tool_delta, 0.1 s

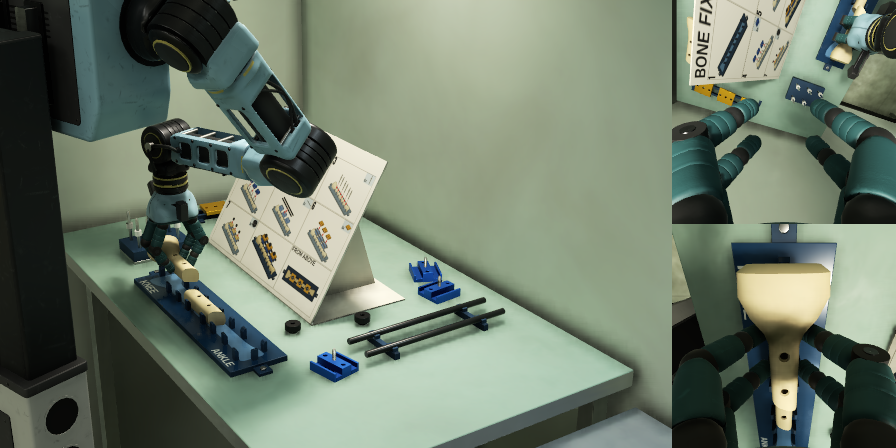R -286 729 1645, 0 100 0, 85 0 53, 24, tips 19 -20 130, 19 20 130, -19 18 130, -19 -18 130. L -234 394 1833, 0 100 0, -64 0 -77, 42, tips 19 29 131, 19 -29 131, -19 -29 131, -19 28 131. Base. Camera 795, 0 37 93, 100 0 0

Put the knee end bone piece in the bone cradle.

R500500501500500500485t500520492i499465480m499469483r499530484 L500500500500500500499i500500500m500501499r500500500 B500500500
